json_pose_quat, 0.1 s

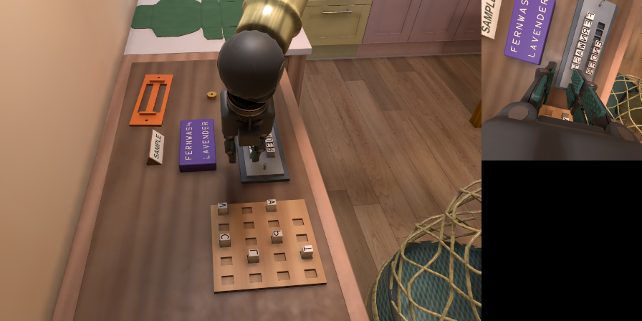R 705 96 87, 9 -34 -94, -97 -26 0, 30. Camera 630 606 555, 11 -71 -70, -99 -16 1
{"arm": {"position": [0.705, 0.096, 0.087], "rotation": [0.109, 0.780, -0.600, 0.139], "gripper": 0.030}}

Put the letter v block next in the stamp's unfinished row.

{"arm": {"position": [0.719, 0.146, 0.087], "rotation": [0.107, 0.781, -0.600, 0.139]}}
